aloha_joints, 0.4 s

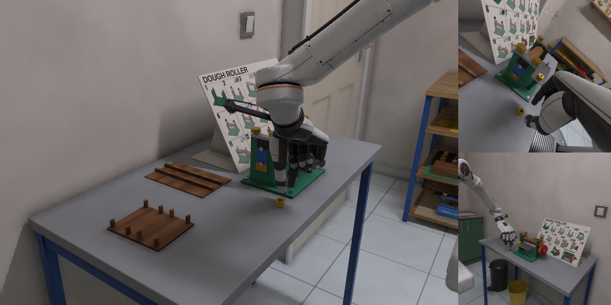R joints -27 22 108 -60 82 107, 547 102 68, 0 1 -100, 9 -100 0, 16, tips 21 41 176, 22 94 178, 9 62 105, -14 57 94, -31 56 84. Torso joints 483. Base. Camera 165 882 496, 54 -76 -38, -81 -58 1
[-0.471, 0.386, 1.887, -1.047, 1.437, 1.873, 0.12, 0.021, 0.041, 0.176, 0.022, 0.094, 0.178, 0.009, 0.062, 0.105, -0.014, 0.057, 0.094, -0.031, 0.056, 0.084, 0.483, 0.000, 0.000, 0.000]

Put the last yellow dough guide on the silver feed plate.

[-0.461, 0.448, 1.855, -1.045, 1.401, 1.899, 0.11, 0.021, 0.041, 0.176, 0.022, 0.093, 0.178, 0.008, 0.062, 0.105, -0.014, 0.057, 0.094, -0.031, 0.056, 0.084, 0.483, 0.000, 0.000, 0.001]
